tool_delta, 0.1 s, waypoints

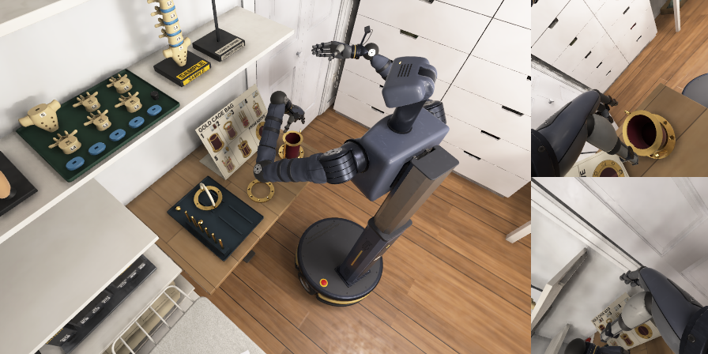R 263 785 1237, -85 4 -52, -51 9 85, 96, tips 15 -12 123, 21 106 124, 4 106 125, -13 107 122, -28 104 102. L 147 1040 1028, -3 100 -3, -81 -5 -58, 69, tips 15 12 123, 15 -102 125, 6 -42 76, -10 -40 65, -21 -39 59. Base. Camera 2058, 0 82 57, 100 0 0

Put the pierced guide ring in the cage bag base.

R500499500 L507521507500500500480t500484499i500512501m500499498r500500500l500500500 B501500500
